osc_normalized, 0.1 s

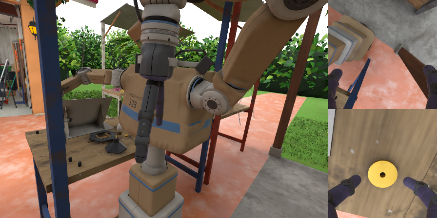R 270 -555 39, 0 0 -100, -24 97 0, 68, tips 0 -43 146, 0 42 147. L 315 284 404, 0 0 -100, 82 57 0, 126, tips 0 75 146, 0 -74 147. Base. Camera 503 473 515, -73 -64 -24, -68 73 9

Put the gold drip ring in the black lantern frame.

[-0.001, -0.001, -0.037, 0.004, -0.004, 0.000, -0.08, 0.000, 0.000, 0.000, 0.000, 0.000, 0.000, 0.000, 0.000, 0.000, 0.000, 0.000, 0.000, -1.00, 0.000, 0.000, 0.000, 0.000, 0.000, 0.000, 0.000, 0.000, 0.000]
